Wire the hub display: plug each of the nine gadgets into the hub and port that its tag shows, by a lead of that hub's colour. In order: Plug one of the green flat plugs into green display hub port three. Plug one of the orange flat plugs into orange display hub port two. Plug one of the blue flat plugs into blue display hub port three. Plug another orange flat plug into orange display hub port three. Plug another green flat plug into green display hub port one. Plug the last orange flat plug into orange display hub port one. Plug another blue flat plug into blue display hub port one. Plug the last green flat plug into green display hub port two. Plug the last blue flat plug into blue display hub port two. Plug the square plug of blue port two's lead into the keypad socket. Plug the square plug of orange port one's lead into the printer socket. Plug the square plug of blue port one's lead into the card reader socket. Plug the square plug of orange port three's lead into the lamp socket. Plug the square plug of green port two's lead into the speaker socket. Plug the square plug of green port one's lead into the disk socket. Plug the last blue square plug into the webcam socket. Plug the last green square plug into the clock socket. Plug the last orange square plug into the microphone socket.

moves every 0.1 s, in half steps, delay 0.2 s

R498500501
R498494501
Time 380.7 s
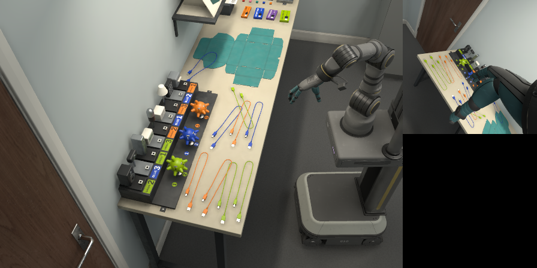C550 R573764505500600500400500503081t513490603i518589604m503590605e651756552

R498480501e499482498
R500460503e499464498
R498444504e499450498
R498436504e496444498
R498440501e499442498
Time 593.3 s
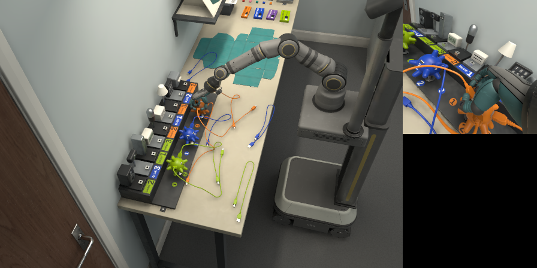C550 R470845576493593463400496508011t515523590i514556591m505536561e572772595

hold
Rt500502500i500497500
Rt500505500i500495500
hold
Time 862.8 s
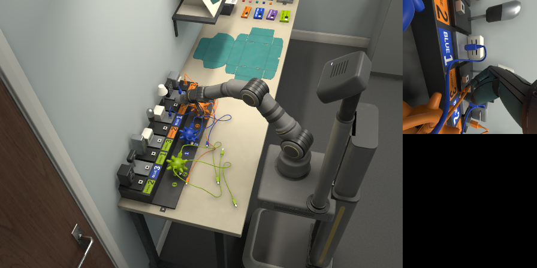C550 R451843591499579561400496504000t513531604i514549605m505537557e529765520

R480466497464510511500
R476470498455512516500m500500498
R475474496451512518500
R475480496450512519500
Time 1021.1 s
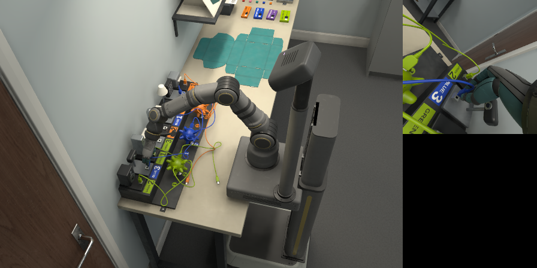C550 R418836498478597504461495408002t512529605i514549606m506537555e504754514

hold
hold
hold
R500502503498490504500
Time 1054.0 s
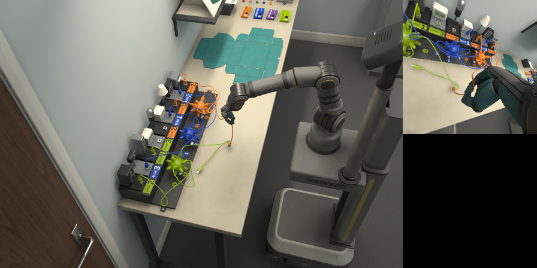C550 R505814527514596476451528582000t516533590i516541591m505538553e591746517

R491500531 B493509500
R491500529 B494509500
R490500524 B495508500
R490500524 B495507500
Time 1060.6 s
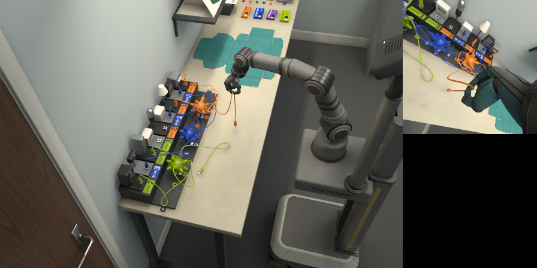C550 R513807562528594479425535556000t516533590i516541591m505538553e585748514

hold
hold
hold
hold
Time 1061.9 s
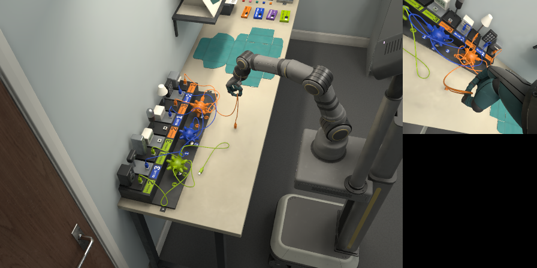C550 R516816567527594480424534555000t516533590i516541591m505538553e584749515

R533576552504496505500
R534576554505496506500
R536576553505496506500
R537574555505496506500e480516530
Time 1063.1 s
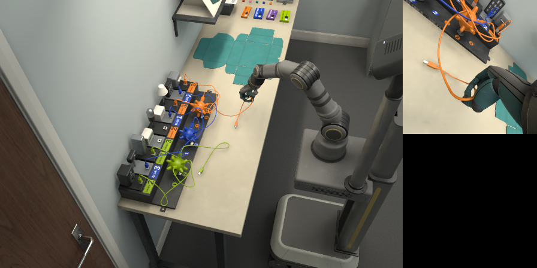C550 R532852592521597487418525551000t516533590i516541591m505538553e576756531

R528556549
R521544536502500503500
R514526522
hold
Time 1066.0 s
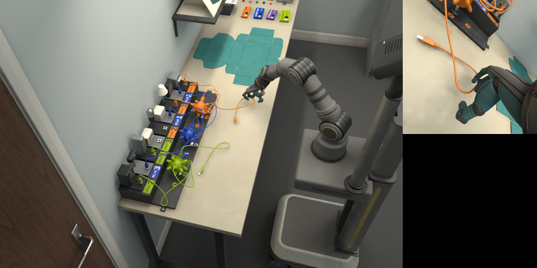C550 R539862604518598489416521551033t513508592i513570592m505536562e577761542

R500428500
R501442502
R500460500
hold
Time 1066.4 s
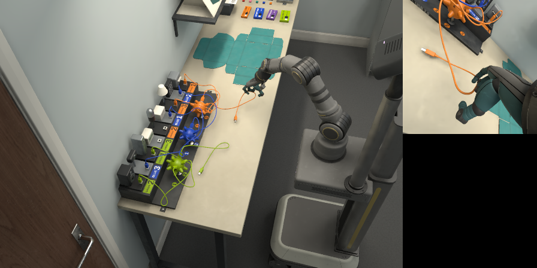C550 R539851604517598489416520551033t513508592i513570592m505536562e579757538

hold
hold
hold
hold
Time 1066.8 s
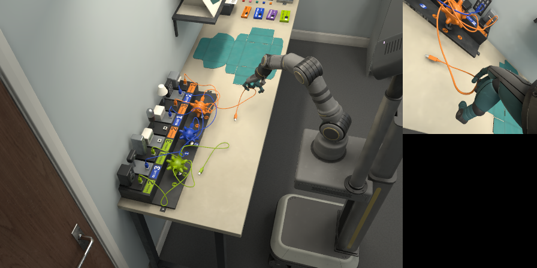C550 R539846604518598489416521551033t513508592i513570592m505536562e580756536

Rt500500501i500501502
Rt500497506i499505507
Rt502491510i499512511
Rt502485510i500515509
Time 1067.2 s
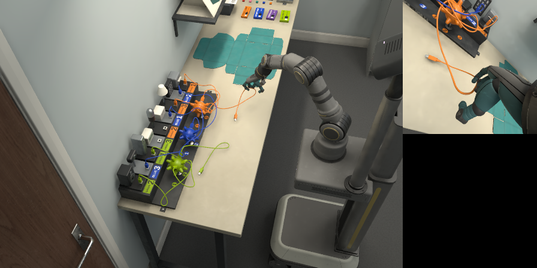C550 R539846604518598489416521551033t513508592i513571593m505536562e580756536

Rt500485505i501511504
Rt500491501i502505500
Rt498496500i501501500
hold
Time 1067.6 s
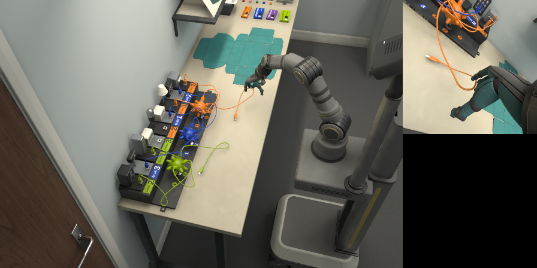C550 R539846604518598489416521551056t515494604i512588604m505536562e580756536

Rt499499500
hold
hold
hold
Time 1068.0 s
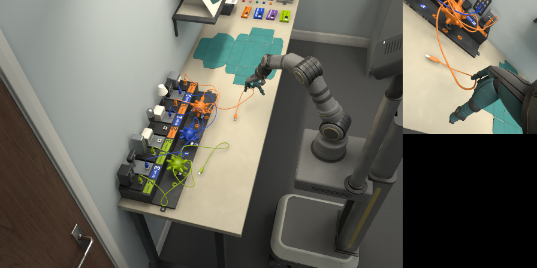C550 R539846604518598489416521551060t513490603i513588604m505536562e580756536

hold
hold
hold
hold
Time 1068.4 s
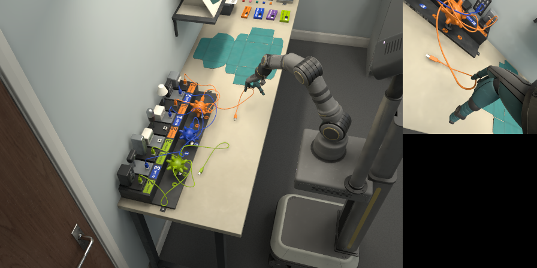C550 R539846604518598489416521551061t513489603i513589604m505536562e580756536

hold
R496496488
R490494473498498501500
R477488455492496506500
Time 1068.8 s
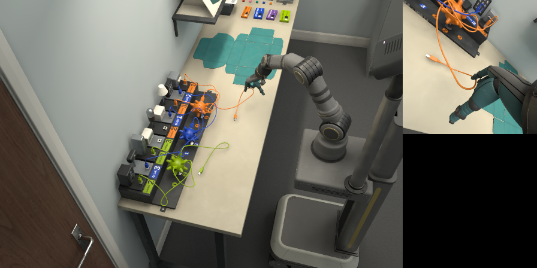C550 R539846604518598489416521551061t513489603i513589604m505536562e580756536

R467486445484494512500t500502501i500497501
R457486445472490520500t500508501i500492501e503498500
R452488451464488526500t500511501i500489501
R449490460460486529500t500512500i500488500
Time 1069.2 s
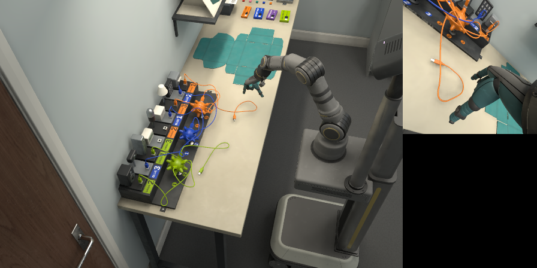C550 R536845598515598486415520549060t513490603i513588604m505536562e582754534

R446488467458484531500t500512500i500488500
R448490469456484532500t500512500i500488500
R449490470457484533500t500514500i500488500
R458492476464488529500t500512500i500489500
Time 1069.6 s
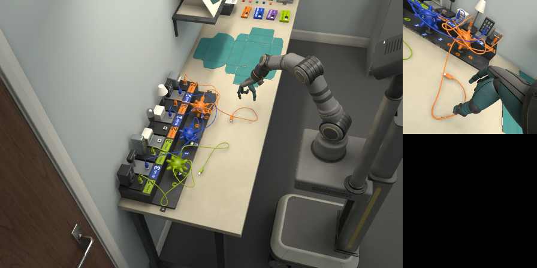C550 R528843591503595468409516539038t513504604i513573605m505536562e581756537

R468494484474490522500t500509500i500495500
R481496491482494513500t500498500
Rt500502499i500494499m500500499
Rt500501500i500498500m500500501
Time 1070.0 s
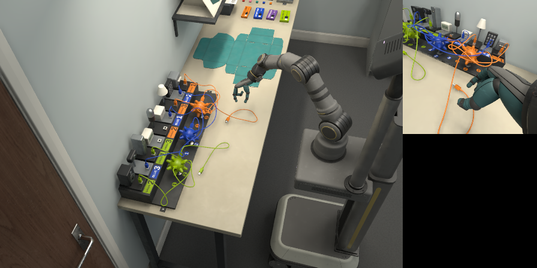C550 R521841586492586450405509530018t513518605i513560605m505536562e579760544

R499500498t500502500i500498500
Rt500506499i500495499m500501499
Rt499500500i500499500m500501500
Rt500501500i500502500
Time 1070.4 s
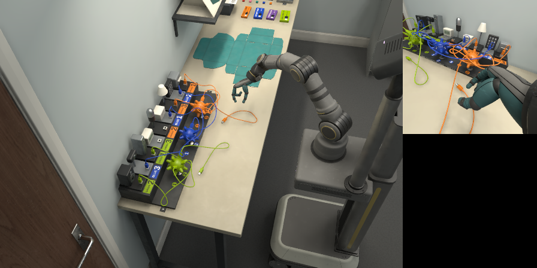C550 R519841585491584446404507528016t513519604i513558605m505536562e579762545

hold
hold
hold
hold
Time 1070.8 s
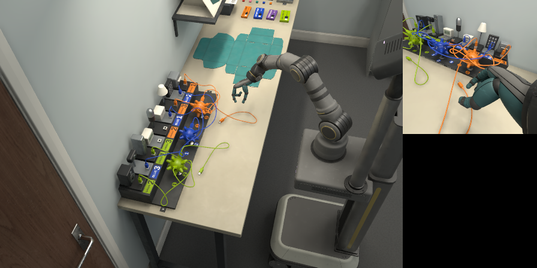C550 R519841585491584446404507528014t513521604i513557605m505537562e579762545

hold
hold
hold
hold
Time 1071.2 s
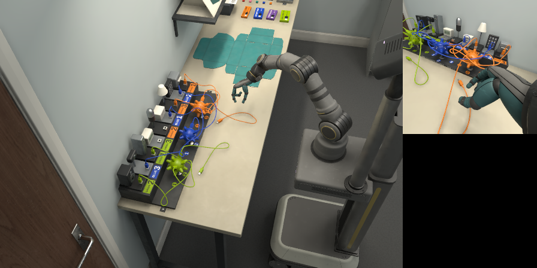C550 R519841585491584446404507528015t513521604i513558605m505537562e579762545

hold
hold
hold
hold
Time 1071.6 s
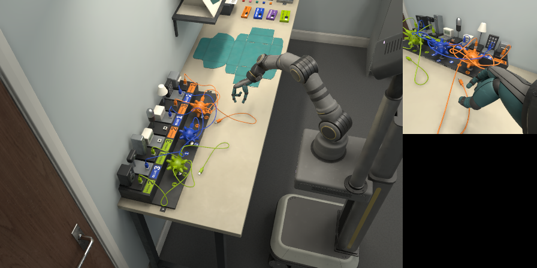C550 R519841585491584446404507528015t513521604i513558605m505537562e579762545

hold
hold
hold
hold
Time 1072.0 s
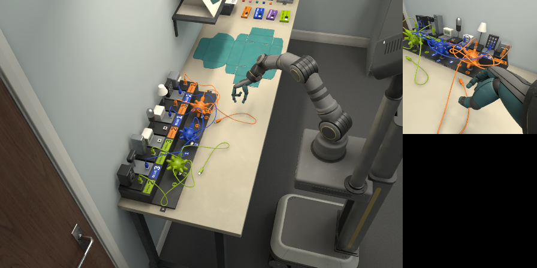C550 R519841585491584446404507528015t513521604i513558605m505537562e579762545

R504500472
R506498441500500503500
R491492400493500510500
R468488370486500518500
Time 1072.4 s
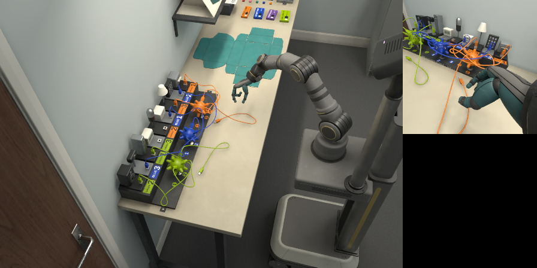C550 R520841585491584446404507528015t513521604i513558605m505537562e579761545

R444488355479502522500
R428492350474504526500
R419496348470508524500
R417502348469510522500
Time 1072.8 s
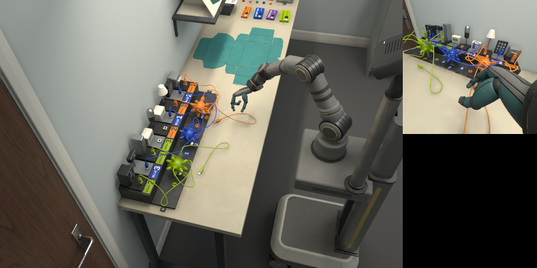C550 R516840567484580441404501528015t513521604i513558605m505537562e582755538

R417510348470514517500
R416522351471516511500
R420548360475518503500
R423574373477518499500e429542480
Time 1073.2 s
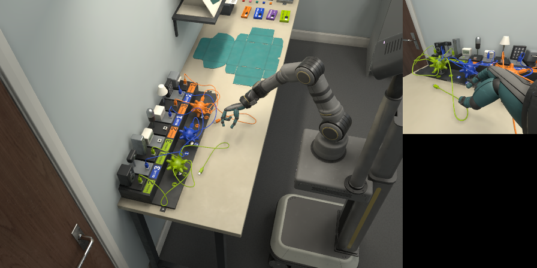C550 R502839543472567431406494533014t513521604i513558605m505537562e581754534

R424592402482516496500e417560488
R423594432489512495500
R429580463493508497500
R439560485
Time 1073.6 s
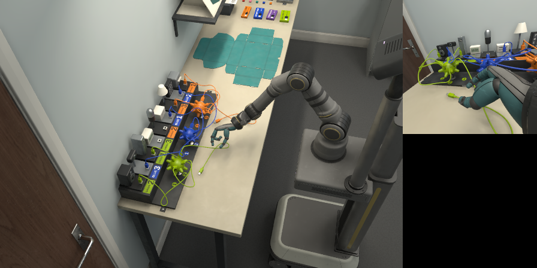C550 R489848522465557426409498542014t513521604i513558605m505537562e571760531

R456538497
R471522501500502500500
hold
hold
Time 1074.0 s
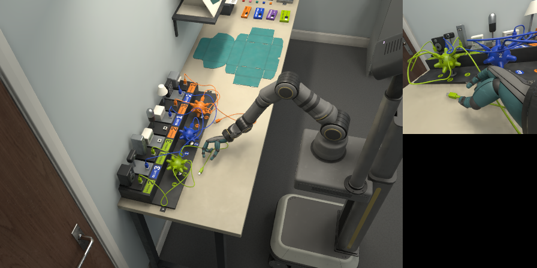C550 R479859517463555425410500544014t513521604i513558605m505537562e561770532

hold
hold
hold
hold
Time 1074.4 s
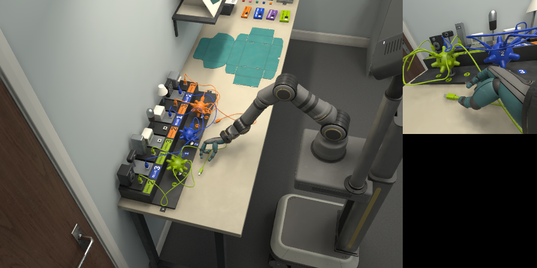C550 R477861517463556426411500545014t513521604i513558605m505537562e560771532

R488512479502494499500
R476524460504488499500
R470534448
R474534450
R482528461
R488522474
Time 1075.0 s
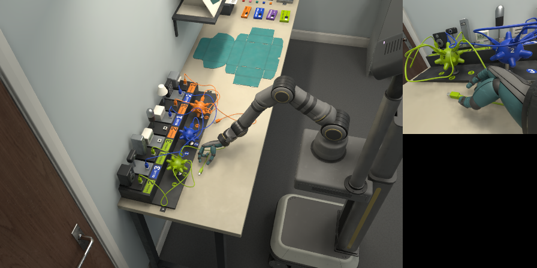C550 R475863513466557425409500541014t513521604i513558605m505537562e558774530

R493514488
R496508495t500502500i500499500
Rt500504500i500496500
Rt499504500
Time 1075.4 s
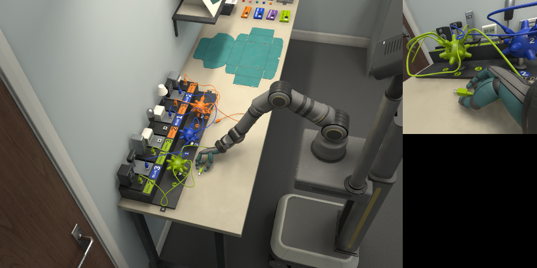C550 R472868508467557425409500540015t513521604i513558605m505537562e555778529

Rt499504500i500496500
Rt499504500i500496500
Ri500496500
Rt499504500i500495500
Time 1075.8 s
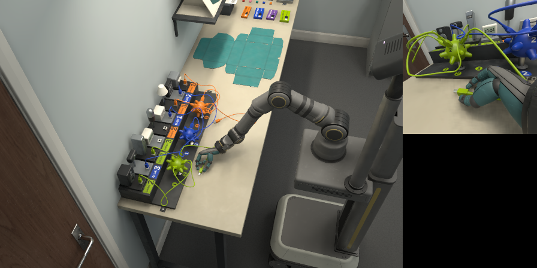C550 R472868507467557425409499540010t514524604i513555605m505537562e555778528

Rt499504500i500495500
Rt499504500i500495500
Rt499500500i500498500
Rt499507498i501492497m500500499
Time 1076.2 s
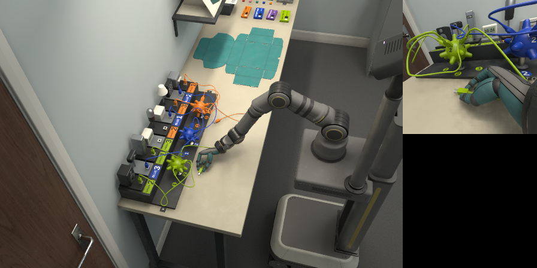C550 R472868507467557425409499540004t514528605i514551606m505537562e555778528

Rt500513495i502486494m500500497
Rt501518493i503483493
R500498500m500500497
R500490500m500500497
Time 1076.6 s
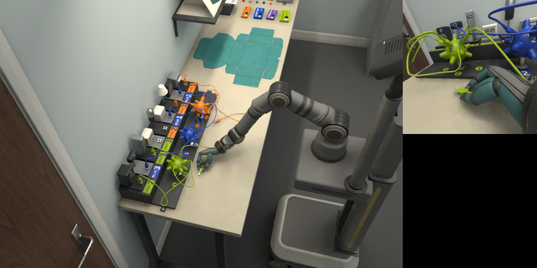C550 R472868507467557425408500540002t514529604i514549605m505537560e555778528

R500478500i500483493
R501466502t501511496i498488495m500500497
R501446502t503507498i496492497
R501432502m500500498
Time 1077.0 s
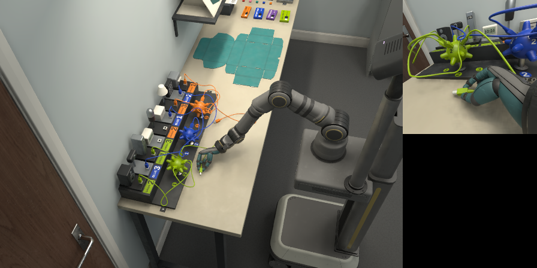C550 R472866507467557425409500540000t512530604i520548606m505537557e555777528

R500430500t504508498i498492497m500500498
R500442500i500493498m500500498
R500462500
hold
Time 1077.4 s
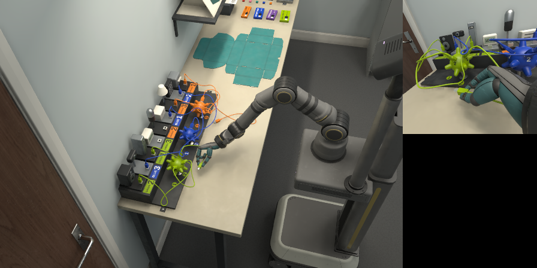C550 R472857507467557425409500540002t515529604i513549605m506537554e559771527

hold
hold
Rt499507498i501491497m500501499
hold
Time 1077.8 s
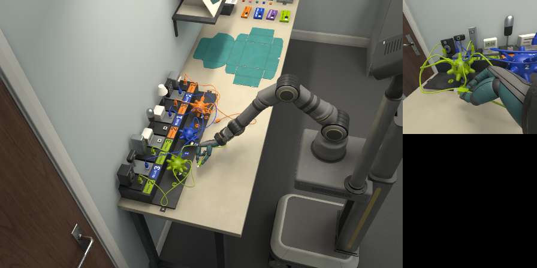C550 R472853507467557425409500540002t515530604i513550606m506537553e561768527

R504496502
R522484506497498500500
R541466512494496499500
R547450518485488496500
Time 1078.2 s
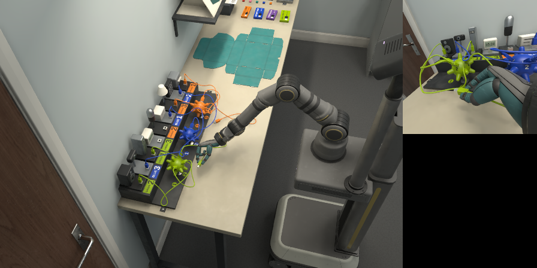C550 R472853507467557425408500540003t514529604i513550606m506538552e561768527

R545438521474480492500
R534436523469472485500t500509497
R526438523466468477500t501510496i502489496
R518440521469466471500t501512496i502488496
